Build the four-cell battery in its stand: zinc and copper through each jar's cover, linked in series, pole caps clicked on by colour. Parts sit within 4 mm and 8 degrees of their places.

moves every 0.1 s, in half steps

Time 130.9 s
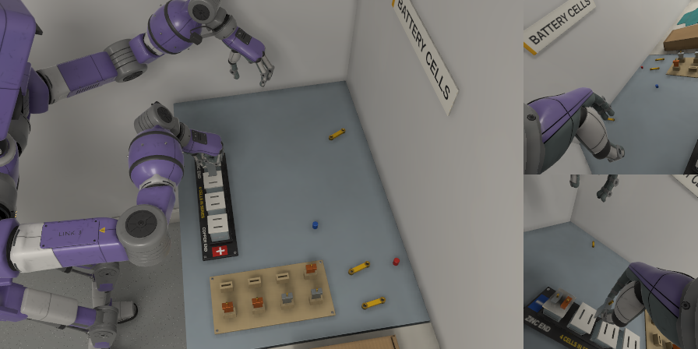C555 R461754439500600502599500514012t515528624i515563625m507545563r490543556e441704358 L488723483500600500404500528059t515490624i524416625m507416625r490460566e405717495

R488510528
R495518513
R500514504
R499506502
hold
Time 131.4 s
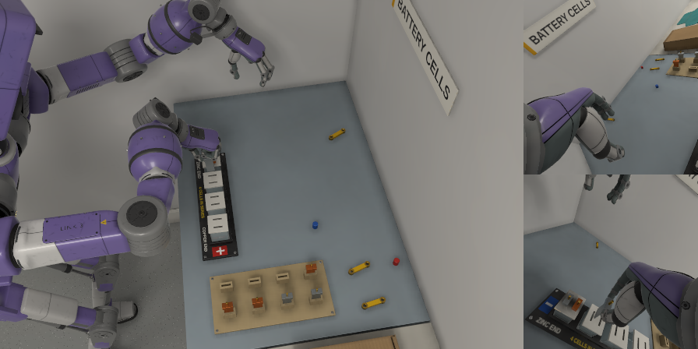C555 R459756443500600502599499514012t515528624i515563625m507545563r490543556e440706362 L488723483500600500404500528059t515490624i524416625m507416625r490460566e405717495

hold
hold
R503504499
R504508500501500503500
R504512500
R502512501
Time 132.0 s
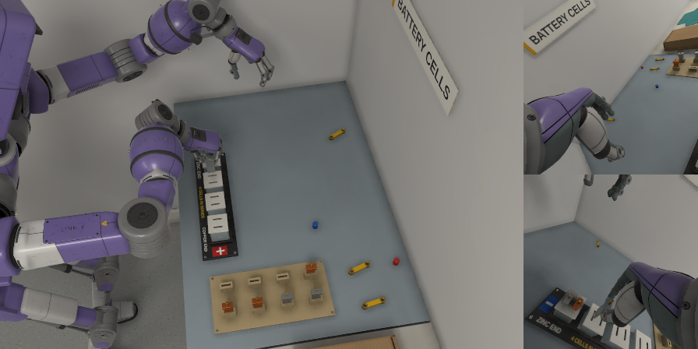C555 R460758443499600503599501514012t515528624i515563625m507545563r490543556e440706362 L488723483500600500404500528059t515490624i524416625m507416625r490460566e405717495

R500512500
R497512501
R500512500
R500512500
R500510500
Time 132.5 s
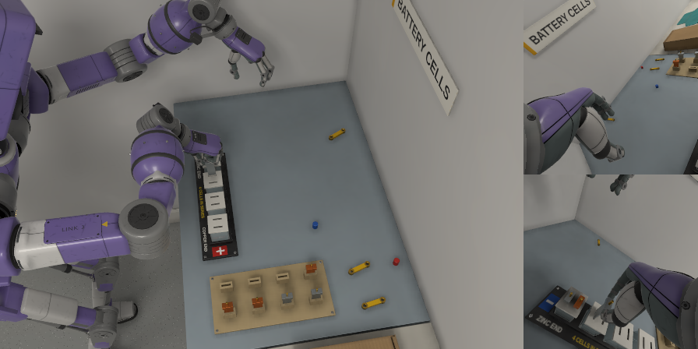C555 R459761443499600503599501514012t515528624i515563625m507545563r490543556e440708362 L488723483500600500404500528059t515490624i524416625m507416625r490460566e405717495

R500508500
R500506500
R500506500
R500508500
R500508500
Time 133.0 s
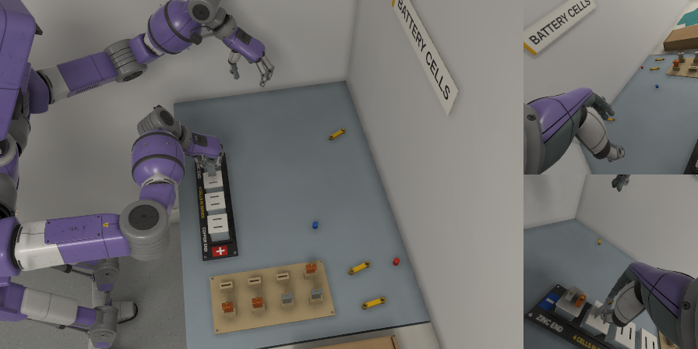C555 R460763443499600503599501514012t515528624i515563625m507545563r490543556e440709362 L488723483500600500404500528059t515490624i524416625m507416625r490460566e405717495

hold
R500502500
hold
hold
R500516500
R500534500
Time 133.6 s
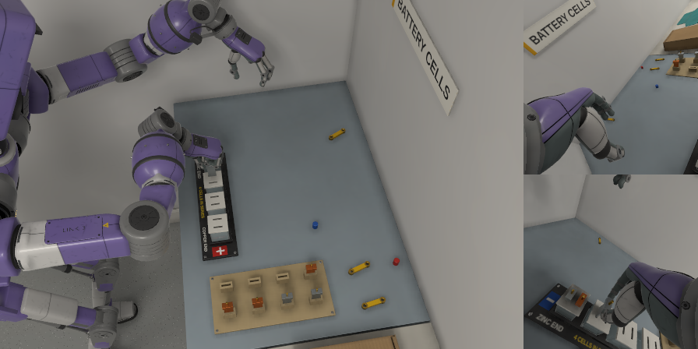C555 R460766443499600503599501515012t515528624i515563625m507545563r490543556e439710362 L488723483500600500404500528059t515490624i524416625m507416625r490460566e405717495

R500546500
R500544500
R500534500
R500524500t501510498i501491498
R500510500t500503499i500497499
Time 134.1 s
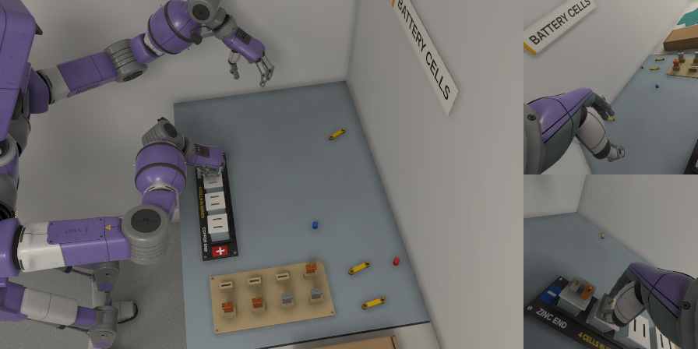C555 R460774443499600503599500514012t515527624i515564626m507545563r490543556e438715363 L488723483500600500404500528059t515490624i524416625m507416625r490460566e405717495

Rt500499500i500501500
Rt500499500i500501500
Rt500499500i500502500
Rt500498500i500503500
Rt500496500i500505500
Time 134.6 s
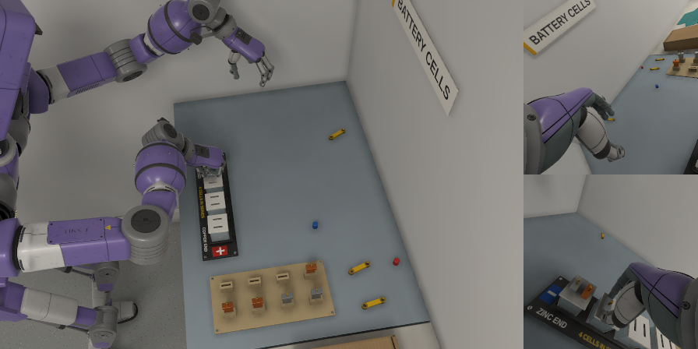C555 R459774443499600503599500514016t515525625i515565625m507545563r490543556e438715363 L488723483500600500404500528059t515490624i524416625m507416625r490460566e405717495

Ri500505500
Rt500499500i499505500
Ri499505501
R502498501
R503484499
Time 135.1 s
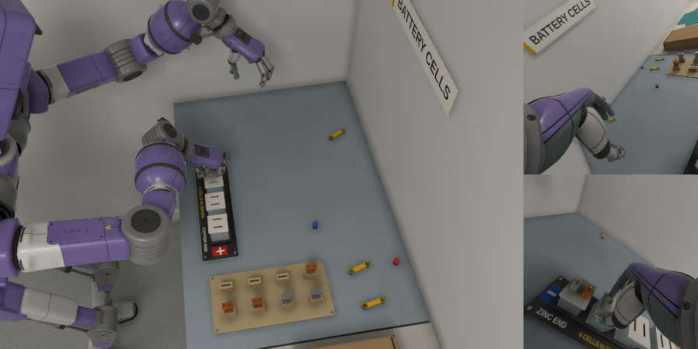C555 R459774443499600503599501514021t515523625i514572626m507545563r490543556e438715363 L488723483500600500404500528059t515490624i524416625m507416625r490460566e405717495

R503470499i500501500
R505466494m500499505r500498504
R511474488i501499500m500499506r500497506
R526488471i501499500m499500506r500497507
R541496456m499500506r500499506
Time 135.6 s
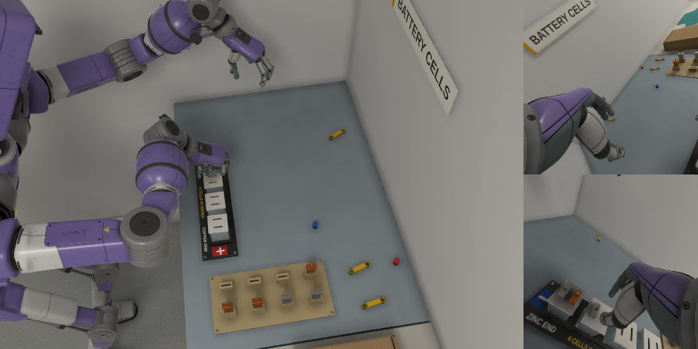C555 R463768439499600503599500514020t515523625i515571626m506544569r490540562e440711359 L488723483500600500404500528059t515490624i524416625m507416625r490460566e405717495

R559500438m500500505r500500504
R569500425t500498500i500502500m500500502
R576500417498500499500m500500502r500500501
R575500419t500498500r500500501
R576500417
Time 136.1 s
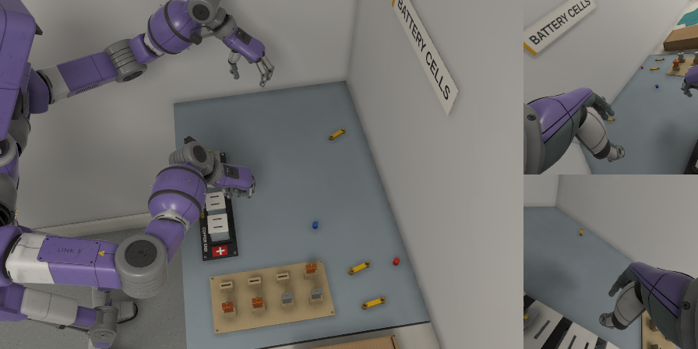C555 R482768420499600502599500515022t515521625i515573626m506544574r490540566e441709343 L488723483500600500404500528059t515490624i524416625m507416625r490460566e405717495

R575500419
R576500417498500499500
R576500417
R575500419
R575500419
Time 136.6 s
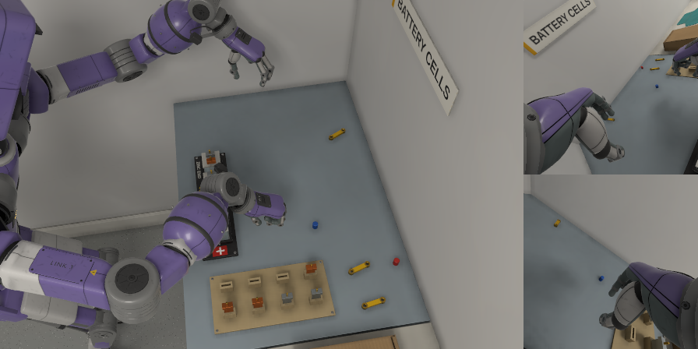C555 R501768399499600501599500515023t515521625i515573626m506544574r490540566e439708330 L488723483500600500404500528059t515490624i524416625m507416625r490460566e405717495

R576500417
R575500419498500499500
R574500421
R570500423
R557502437
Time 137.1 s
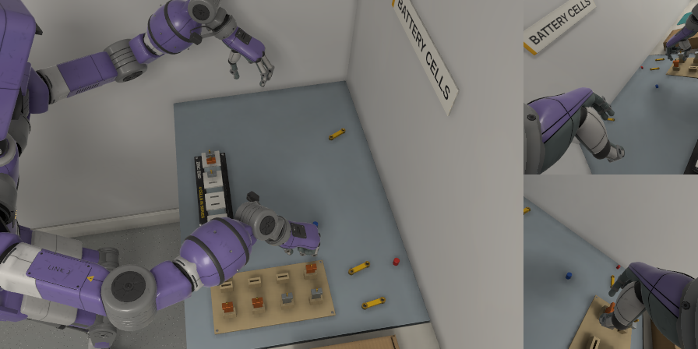C555 R520768378499600500599501515023t515521625i515573626m506544574r490540566e438708327 L488723483500600500404500528059t515490624i524416625m507416625r490460566e405717495

R541504454
R524510474
R513516488
R504514497
hold
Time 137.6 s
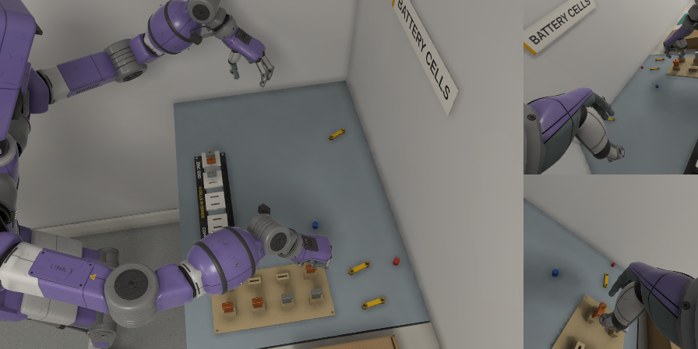C555 R525771373500600500599500515023t515521625i515573626m506544574r490540566e438709329 L488723483500600500404500528059t515490624i524416625m507416625r490460566e405717495

hold
hold
R500518500
R500536500498500499500
R500542500
R500532500
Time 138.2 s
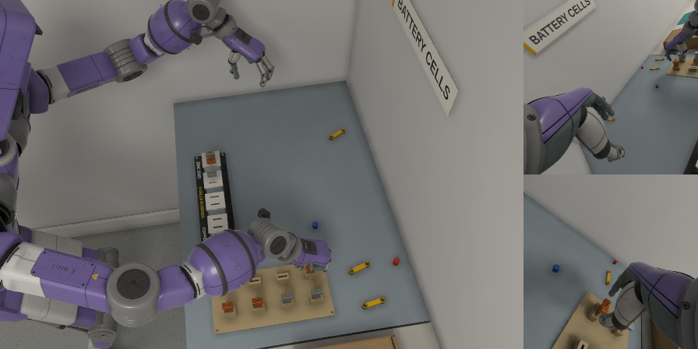C555 R525776373500600500599500515023t515521625i515573626m506544574r490540566e438712330 L488723483500600500404500528059t515490624i524416625m507416625r490460566e405717495

R500518500
hold
hold
Rt500504500i499496500
Rt500506500i499494500
